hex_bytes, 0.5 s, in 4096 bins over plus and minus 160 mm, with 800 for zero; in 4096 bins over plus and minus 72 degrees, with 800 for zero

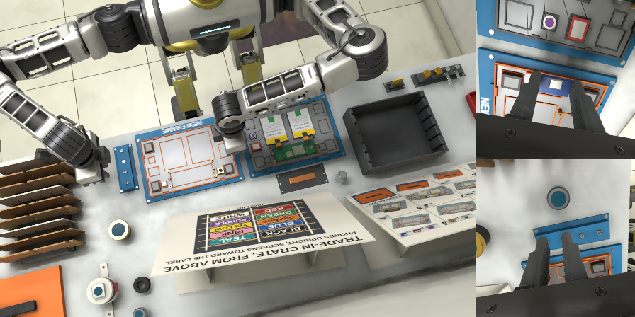R -351 910 250, 0 100 0, -24 0 97, 16. L -35 947 330, 1 100 0, 24 0 -97, 35. Base. Camera 989, -2 96 29, 100 2 0

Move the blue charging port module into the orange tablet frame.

800800800800800800DA171C7FE8CB800800800B6E800800800
